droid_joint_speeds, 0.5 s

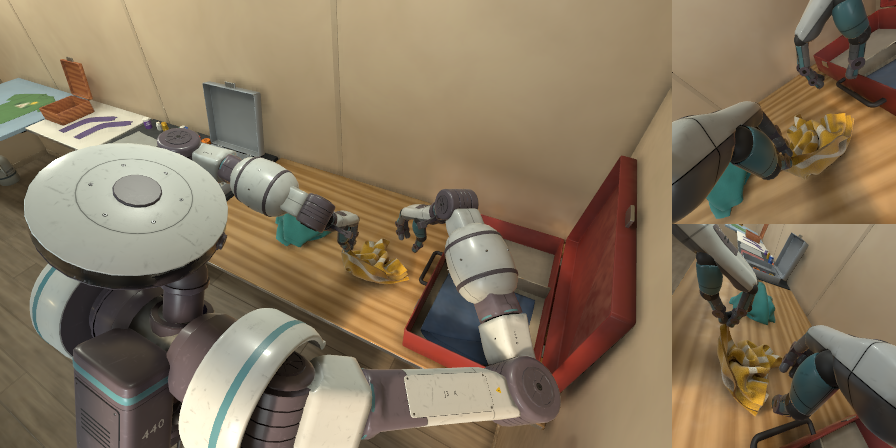R joints 81 49 -46 101 84 -73 -14, 738 -191 172, -6 5 -100, 56 83 1, 42, tips 21 27 153, 30 89 154, 6 89 154. L joints 121 32 -102 123 49 -82 96, 642 -19 154, 1 0 -100, -100 1 -1, 0, tips 24 -53 152, 30 -68 156, 6 -61 153. Torso joints 437. Base. Camera -73 -434 1006, 62 39 -67, 50 -87 -4

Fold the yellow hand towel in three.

[0.06, -0.03, 0.04, -0.08, 0.05, -0.03, 0.24, 0.62, 0.000, -0.002, 0.000, 0.000, 0.002, 0.000, 0.000, 0.002, 0.000, 0.15, 0.07, 0.11, -0.02, 0.21, -0.01, -0.16, 1.00, 0.000, 0.000, 0.000, 0.000, 0.000, 0.000, 0.001, 0.002, -0.001, -0.003, 0.000, 0.000, 0.000]
